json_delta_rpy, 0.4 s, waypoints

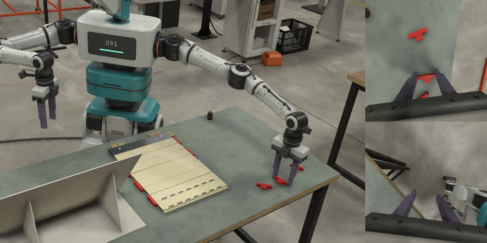R 358 -193 99, 0 0 -100, -100 2 0, 64. L 349 755 13, 0 0 -100, 54 84 0, 56. Base. Camera 1725 546 1006, -85 -12 -50, -19 98 8

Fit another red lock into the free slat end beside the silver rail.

{"right": {"position": {"x": -0.1, "y": -0.1, "z": 0.0}}, "left": {"position": {"x": 4.4, "y": -33.8, "z": 51.6}, "rotation": {"roll": 0.2, "pitch": -0.2, "yaw": -9.5}, "grip": 0.39}, "base": {"forward": 0.0, "left": 0.1, "turn_left": 0.0}}
